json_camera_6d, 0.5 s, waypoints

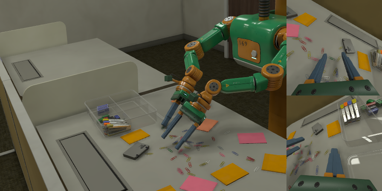R 83 105 1371, -51 84 -18, -24 7 97, 0. L 95 152 1206, -62 78 -5, -72 -55 42, 50. Camera 668, -10 -91 -40
{"right": {"position": [0.083, 0.105, 1.371], "rotation": [-0.824, -0.543, -0.165, -0.238, 0.066, 0.969], "gripper": 0.000}, "left": {"position": [0.095, 0.152, 1.206], "rotation": [-0.303, -0.297, -0.905, -0.720, -0.551, 0.422], "gripper": 0.050}}

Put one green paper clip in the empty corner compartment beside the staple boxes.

{"right": {"position": [0.127, 0.097, 1.390], "rotation": [-0.865, -0.486, -0.129, -0.171, 0.044, 0.984], "gripper": 0.000}, "left": {"position": [0.095, 0.152, 1.206], "rotation": [-0.303, -0.296, -0.906, -0.720, -0.551, 0.421], "gripper": 0.050}}
